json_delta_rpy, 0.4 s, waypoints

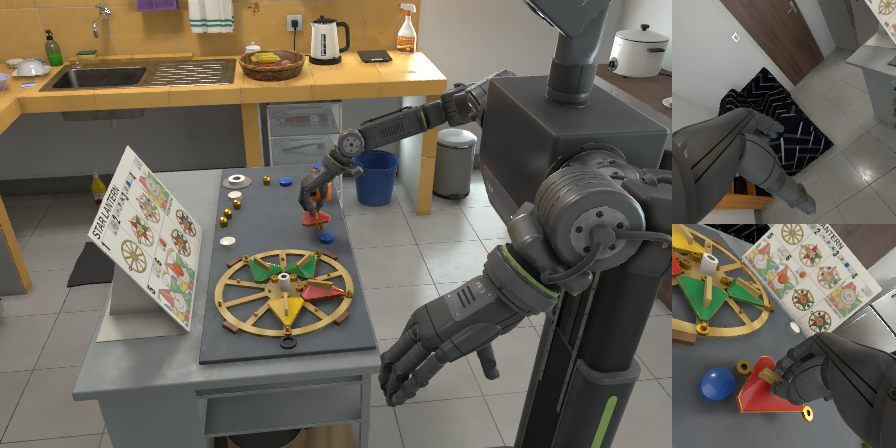R 416 -495 83, 6 1 -100, 97 22 6, 4, tips 13 31 104, 21 47 106, 5 48 105, -8 33 49, -18 33 44. L 357 430 427, 0 0 -100, -100 0 0, 81, tips 13 10 103, 18 -89 104, 3 -90 105, -11 -90 102, -24 -88 86. Base. Camera 496 800 830, -9 -85 -52, -99 11 0

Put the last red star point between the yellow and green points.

{"right": {"position": {"x": 55.7, "y": 122.6, "z": 21.5}, "rotation": {"roll": 0.7, "pitch": -0.1, "yaw": 30.3}, "grip": 0.00, "thumb": {"thumb_x": 1.1, "thumb_y": 12.7, "thumb_z": -4.4}, "index": {"index_x": -1.5, "index_y": -6.5, "index_z": -2.3}, "middle": {"middle_x": -0.4, "middle_y": -5.7, "middle_z": -2.8}, "ring": {"ring_x": 0.0, "ring_y": 1.7, "ring_z": -1.5}, "little": {"little_x": 0.0, "little_y": 0.8, "little_z": -0.6}}, "left": {"position": {"x": 0.2, "y": 0.0, "z": 0.0}, "rotation": {"roll": -0.1, "pitch": 0.0, "yaw": 0.0}, "thumb": {"thumb_x": 0.0, "thumb_y": -0.1, "thumb_z": 0.0}}, "base": {"forward": 0.1, "left": 0.6, "turn_left": 0.0}}
